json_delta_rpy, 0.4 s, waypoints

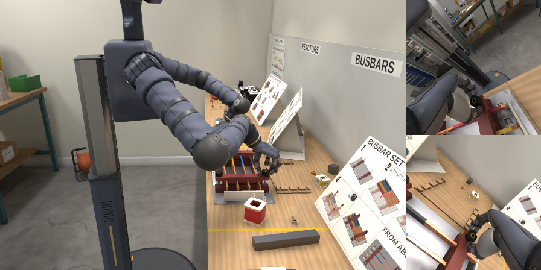R 484 -231 940, 0 0 -100, 99 -14 0, 25, tips 13 26 124, 24 67 125, 7 67 125, -10 43 56, -22 42 51. L 366 25 941, 0 0 -100, 99 -14 0, 27, tips 16 -26 124, 23 -68 125, 6 -67 125, -10 -43 56, -22 -42 51. Base. Camera 22 -1133 1464, 22 91 -36, 97 -24 -1

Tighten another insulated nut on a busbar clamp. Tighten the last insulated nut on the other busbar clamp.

{"right": {"position": {"x": -0.7, "y": 0.5, "z": -0.4}, "rotation": {"roll": -0.2, "pitch": 0.5, "yaw": 30.0}, "grip": 0.36, "thumb": {"thumb_x": 1.0, "thumb_y": -4.6, "thumb_z": 0.0}, "index": {"index_x": 0.0, "index_y": 5.3, "index_z": 0.0}, "middle": {"middle_x": 0.0, "middle_y": 5.5, "middle_z": 0.0}, "ring": {"ring_x": 0.1, "ring_y": -2.4, "ring_z": 6.1}, "little": {"little_x": 0.9, "little_y": -2.2, "little_z": 5.3}}, "left": {"position": {"x": -0.4, "y": 0.7, "z": -0.4}, "rotation": {"roll": 0.3, "pitch": 0.2, "yaw": 31.9}, "grip": 0.37, "thumb": {"thumb_x": -0.5, "thumb_y": 4.5, "thumb_z": 0.0}, "index": {"index_x": -0.1, "index_y": -3.5, "index_z": 0.0}, "middle": {"middle_x": -0.1, "middle_y": -4.6, "middle_z": 0.0}, "ring": {"ring_x": 0.1, "ring_y": 2.4, "ring_z": 6.1}, "little": {"little_x": 0.0, "little_y": 0.6, "little_z": 3.6}}}
